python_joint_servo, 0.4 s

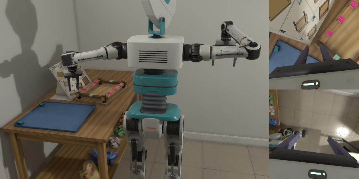R joints 50 94 -27 119 -76 108 -151, 310 -429 1077, 0 0 -100, 0 -100 0, 128. L joints 97 124 -111 103 78 -62 19, 212 663 866, 20 14 -97, 60 -80 1, 50. Torso joints 392. Base. Camera -1553 -242 1623, 90 22 -38, 22 -97 -3
right.servo_j([0.871, 1.635, -0.479, 2.084, -1.332, 1.889, -2.631])
right.gripper.move(0.128)
left.servo_j([1.694, 2.168, -1.936, 1.793, 1.366, -1.088, 0.323])
left.gripper.move(0.050)
torso.move(0.392)
base.move(0.000, 0.000, 0.000)

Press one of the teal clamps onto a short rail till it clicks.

right.servo_j([0.870, 1.637, -0.480, 2.085, -1.332, 1.887, -2.631])
left.servo_j([1.693, 2.258, -1.943, 1.765, 1.314, -1.090, 0.506])
